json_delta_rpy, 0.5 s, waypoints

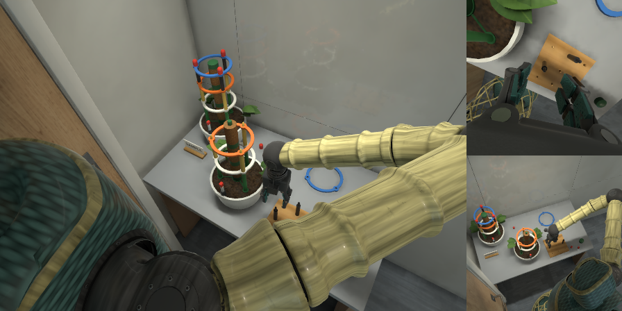R 548 -214 175, 0 0 -100, -2 -100 0, 58. Base. Camera 37 -346 1051, 56 30 -77, 37 -93 -10

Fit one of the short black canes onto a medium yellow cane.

{"arm": {"position": {"x": -0.2, "y": -0.4, "z": -31.6}, "rotation": {"roll": 0.0, "pitch": 0.0, "yaw": -1.5}}}
